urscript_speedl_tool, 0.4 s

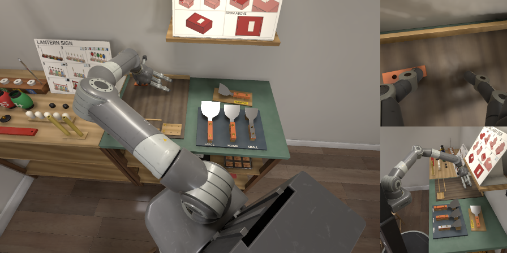R -241 732 823, 17 89 43, 96 -5 -27, 76, tips 0 -51 176, 30 125 157, 0 48 178, -30 125 157. Base. Head -40 56. Camera 771, 0 83 56, 100 0 0

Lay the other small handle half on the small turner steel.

speedl(in_tool([-0.097, 0.055, -0.046, -0.02, -0.01, 0.01]), a=5)
rq_move(129)
set_thumb([0.000, 0.000, 0.000])
set_index([0.000, 0.000, 0.000])
set_middle([0.000, 0.000, 0.000])
set_ring([0.000, 0.000, 0.000])
set_base([0.000, 0.000, 0.000])
set_head([0.00, 0.00])
